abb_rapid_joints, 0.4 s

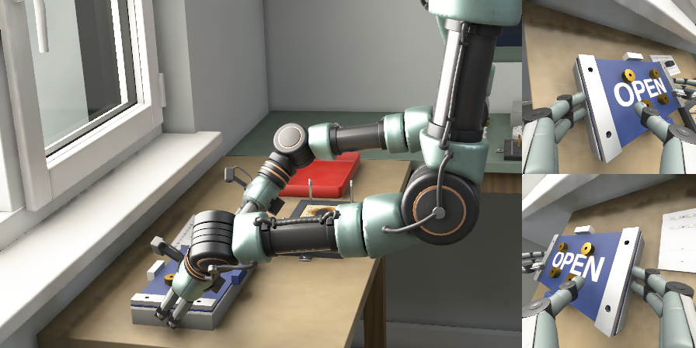R joints 1 -2 81 42 -56 62, 529 -87 44, 47 58 -67, 33 -82 -47, 64, tips 0 -44 146, 12 38 147, -12 38 146. L joints 2 4 81 47 -57 61, 530 129 46, 47 -57 -67, -34 -82 46, 66, tips 0 44 146, 12 -39 147, -12 -39 146. Torso joints 866. Base. Camera 41 1328 664, 26 -91 -31, -96 -26 -5
T_ROB_R: MoveAbsJ [1.4,-2.2,80.6,41.9,-55.7,61.6], vmax, fine, tool0;
T_ROB_R: g_MoveTo 64.4;
T_ROB_R: Set_thumb [0.0,-43.8,145.9];
T_ROB_R: Set_index [11.5,37.8,146.6];
T_ROB_R: Set_middle [-11.5,37.6,146.4];
T_ROB_L: MoveAbsJ [1.5,3.7,80.9,47.5,-56.8,60.8], vmax, fine, tool0;
T_ROB_L: g_MoveTo 66.3;
T_ROB_L: Set_thumb [0.0,44.3,145.7];
T_ROB_L: Set_index [11.5,-39.1,146.7];
T_ROB_L: Set_middle [-11.5,-39.0,146.5];
Set_torso [865.8];
Set_base [0.0,0.0,0.0];

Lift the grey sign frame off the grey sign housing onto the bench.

T_ROB_R: MoveAbsJ [3.2,0.6,76.9,48.0,-55.6,58.6], vmax, fine, tool0;
T_ROB_R: g_MoveTo 45.9;
T_ROB_R: Set_thumb [0.0,-43.7,145.9];
T_ROB_R: Set_index [11.5,18.4,143.5];
T_ROB_R: Set_middle [-11.5,22.4,144.3];
T_ROB_L: MoveAbsJ [3.4,6.3,76.7,53.7,-56.5,57.2], vmax, fine, tool0;
T_ROB_L: g_MoveTo 46.1;
T_ROB_L: Set_thumb [0.0,44.5,145.4];
T_ROB_L: Set_index [11.5,-22.0,144.9];
T_ROB_L: Set_middle [-11.5,-18.3,143.8];
Set_base [0.0,-0.1,0.0];
